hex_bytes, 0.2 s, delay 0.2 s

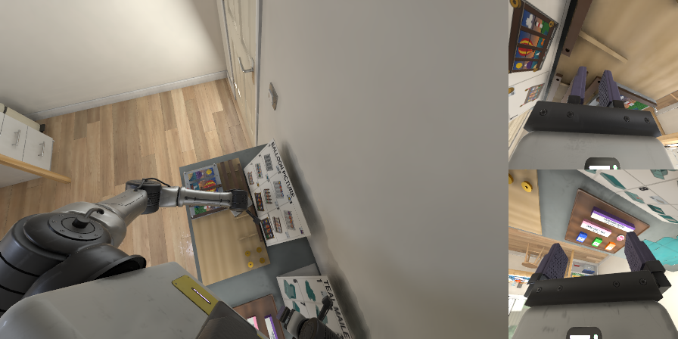R 128 717 -244, -17 98 -13, 79 6 -61, 94. L -61 894 149, 0 100 0, -80 0 -60, 24. Base. Camera 1795, 0 93 36, 100 0 0

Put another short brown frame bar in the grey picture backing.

80080080080080080000089777A85F8017F3904BED800800800
